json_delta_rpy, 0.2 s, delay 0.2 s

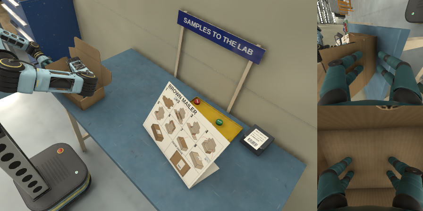R 384 -4 16, 0 0 -100, -7 100 0, 80, tips 19 -48 131, 19 48 131, -19 48 131, -19 -48 131. L 328 213 64, 9 -90 -42, -4 42 -91, 33, tips 19 25 131, 19 -24 131, -19 -24 131, -19 24 131. Base. Camera 18 -972 956, 51 45 -73, 71 -70 6

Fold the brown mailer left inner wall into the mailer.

{"right": {"grip": 0.73, "thumb": {"thumb_x": 0.0, "thumb_y": -1.1, "thumb_z": -0.1}, "index": {"index_x": 0.0, "index_y": 1.1, "index_z": -0.1}}, "left": {"position": {"x": 1.2, "y": -21.3, "z": 7.5}, "rotation": {"roll": 6.1, "pitch": 0.9, "yaw": 0.0}, "grip": 0.37, "index": {"index_x": 0.0, "index_y": -1.1, "index_z": 1.0}, "middle": {"middle_x": 0.0, "middle_y": -1.3, "middle_z": 1.0}}}
